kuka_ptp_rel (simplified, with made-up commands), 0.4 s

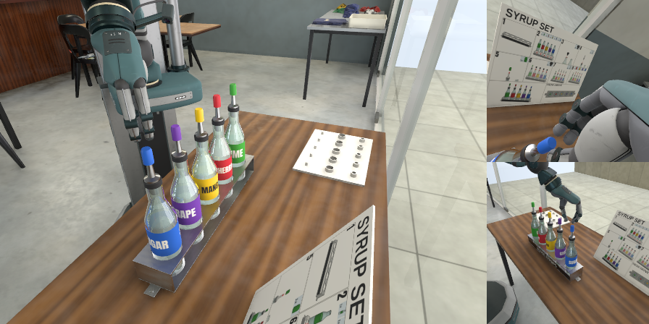R joints 11 28 78 38 0, 708 -114 312, 0 0 -100, 98 -20 0, 15, tips 15 30 125, 24 60 126, 6 61 126. Torso joints 549. Base. Camera 1135 -167 506, -74 40 -54, 47 88 -1

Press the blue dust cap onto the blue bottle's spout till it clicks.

PTP_REL {A1 0.09, A2 -10.43, A3 11.77, A4 -1.27, A5 -0.07}
GRIP(42.4)
SET_thumb({thumb_x -0.1, thumb_y -9.3, thumb_z -1.0})
SET_index({index_x -0.1, index_y 11.7, index_z -0.1})
SET_middle({middle_x 0.0, middle_y 10.5, middle_z -0.3})
